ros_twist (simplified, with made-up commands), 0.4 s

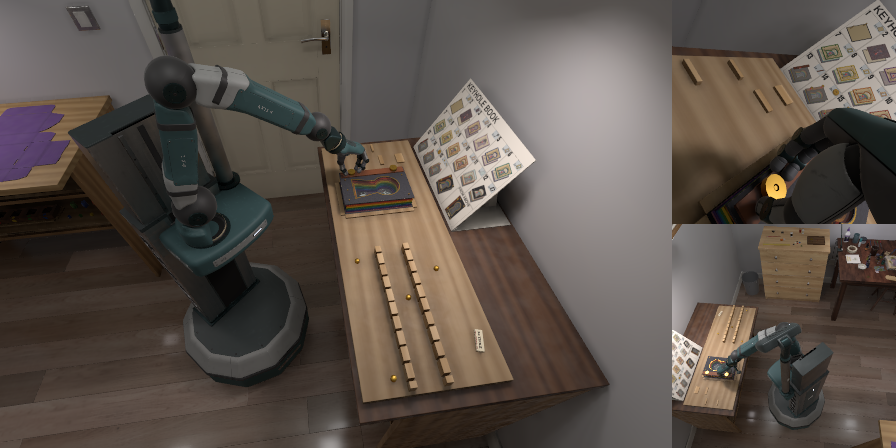R 269 438 85, 4 -1 -100, 41 91 0, 27, tips 16 26 124, 23 68 125, 6 69 125. Base. Camera 755 -225 811, -41 48 -77, 78 63 -2

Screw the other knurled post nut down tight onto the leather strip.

twist: {linear: {x: -0.001, y: 0.001, z: -0.001}, angular: {x: -0.06, y: -0.19, z: 0.29}}
gripper: {position: 0.035}
thumb: {thumb_x: 0.000, thumb_y: -0.006, thumb_z: 0.001}
index: {index_x: 0.003, index_y: -0.001, index_z: -0.001}
middle: {middle_x: 0.000, middle_y: 0.000, middle_z: 0.000}
cmd_vel: {linear: {x: 0.000, y: 0.000}, angular: {z: 0.000}}
